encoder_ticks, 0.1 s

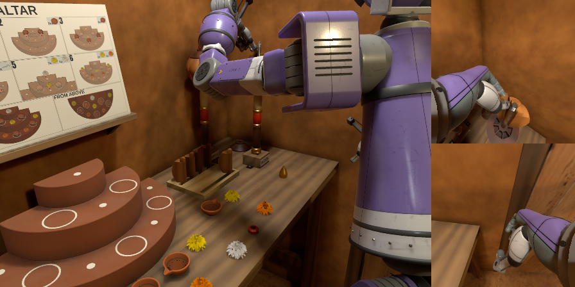R joints 63 50 -80 124 4 -94 140, 435 -183 69, 34 22 -91, 54 -84 0, 30, tips 16 16 107, 16 78 108, 6 43 74, -10 40 66. L joints 96 32 -27 79 67 -86 46, 643 160 443, 0 -65 -76, -99 -8 7, 2, tips 16 -34 124, 16 -58 125, 7 -45 63, -10 -43 56. Torso joints 442. Base. Camera -549 451 562, 92 -11 -37, -12 -99 -2
2763,2616,1140,3464,2094,980,3644,30,16,16,107,16,78,108,6,43,74,-10,40,66,3136,2417,1742,2941,2806,1072,2577,2,16,-34,124,16,-58,125,7,-45,63,-10,-43,56,442,0,0,2048

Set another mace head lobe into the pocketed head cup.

2763,2616,1140,3465,2095,980,3644,30,16,16,107,16,78,108,6,43,74,-10,40,66,3143,2409,1745,2915,2826,1068,2536,1,16,-49,119,19,-41,119,7,-45,63,-11,-43,55,442,0,0,2048
